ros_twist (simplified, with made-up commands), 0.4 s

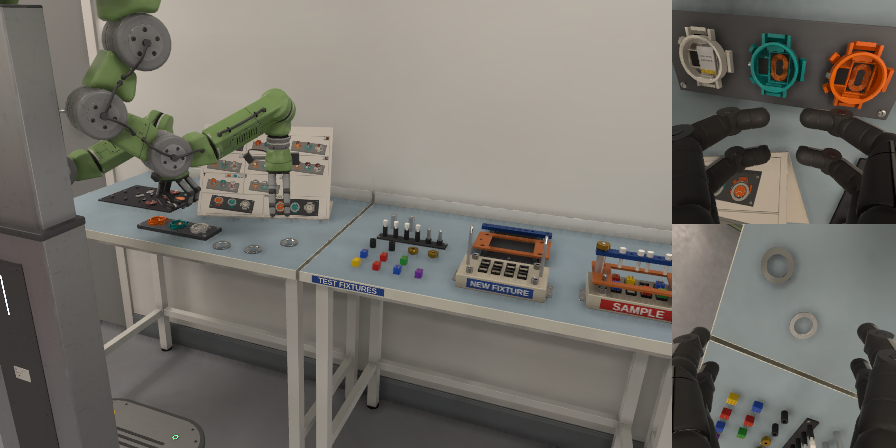R 372 -367 135, 0 0 -100, 89 46 0, 126, tips 18 -74 147, 18 74 147, -18 74 147, -18 -74 147. L 421 -6 54, 7 -17 -98, -5 98 -17, 23, tips 19 20 130, 18 -19 130, -18 -19 130, -18 19 130. Base. Camera -878 -1041 612, 87 35 -36, 38 -92 1

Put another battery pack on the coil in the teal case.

right_twist: {linear: {x: 0.000, y: 0.000, z: 0.000}, angular: {x: 0.00, y: 0.00, z: 0.00}}
right_gripper: {position: 0.126}
right_thumb: {thumb_x: 0.000, thumb_y: 0.000, thumb_z: 0.000}
right_index: {index_x: 0.000, index_y: 0.000, index_z: 0.000}
right_middle: {middle_x: 0.000, middle_y: 0.000, middle_z: 0.000}
right_ring: {ring_x: 0.000, ring_y: 0.000, ring_z: 0.000}
left_twist: {linear: {x: 0.135, y: 0.186, z: 0.001}, angular: {x: 0.12, y: -0.19, z: 0.14}}
left_gripper: {position: 0.024}
left_thumb: {thumb_x: 0.000, thumb_y: 0.000, thumb_z: 0.000}
left_index: {index_x: 0.000, index_y: 0.000, index_z: 0.000}
left_middle: {middle_x: 0.000, middle_y: 0.000, middle_z: 0.000}
left_ring: {ring_x: 0.000, ring_y: 0.000, ring_z: 0.000}
cmd_vel: {linear: {x: 0.000, y: 0.000}, angular: {z: 0.000}}
